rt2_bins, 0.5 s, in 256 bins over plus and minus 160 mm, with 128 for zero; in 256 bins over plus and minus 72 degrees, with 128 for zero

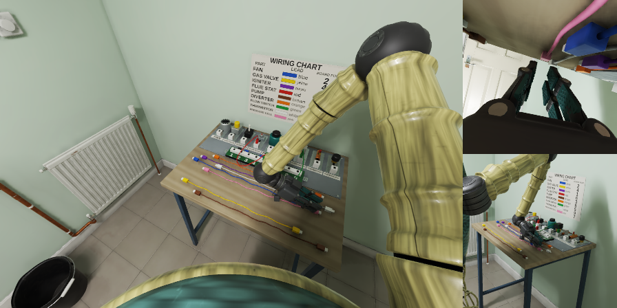R 517 -311 51, -35 -86 -36, 93 -37 -1, 23. Base. Camera 133 3 684, 72 2 -69, 3 -100 0

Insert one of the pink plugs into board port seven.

0 127 126 116 127 128 128 203 128 128 128
